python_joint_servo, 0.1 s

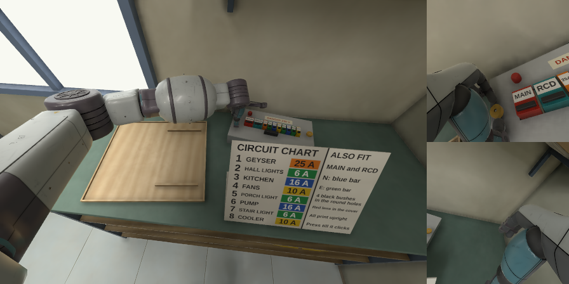R joints 81 112 -42 131 -101 74 -122, 470 -547 409, 0 0 -100, 87 -49 0, 119, tips 21 -14 152, 30 130 154, 6 130 155. L joints 96 22 -88 94 37 -75 76, 777 -75 68, -1 0 -100, -100 3 1, 20, tips 25 -30 133, 25 -87 135, 9 -54 93. Torso joints 470. Base. Head 3 52. Camera 197 4 623, 62 3 -79, 5 -100 0
right.servo_j([1.413, 1.954, -0.725, 2.288, -1.754, 1.287, -2.131])
right.gripper.move(0.119)
right.move_thumb(0.021, -0.014, 0.152)
right.move_index(0.030, 0.130, 0.154)
right.move_middle(0.006, 0.130, 0.155)
left.servo_j([1.676, 0.386, -1.544, 1.643, 0.653, -1.313, 1.333])
left.gripper.move(0.020)
left.move_thumb(0.025, -0.030, 0.133)
left.move_index(0.025, -0.087, 0.135)
left.move_middle(0.009, -0.054, 0.093)
torso.move(0.470)
base.move(0.000, 0.000, 0.000)
head.move(0.051, 0.903)

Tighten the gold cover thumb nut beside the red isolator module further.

left.servo_j([1.675, 0.385, -1.545, 1.643, 0.651, -1.313, 1.335])
left.gripper.move(0.021)
left.move_middle(0.009, -0.054, 0.092)
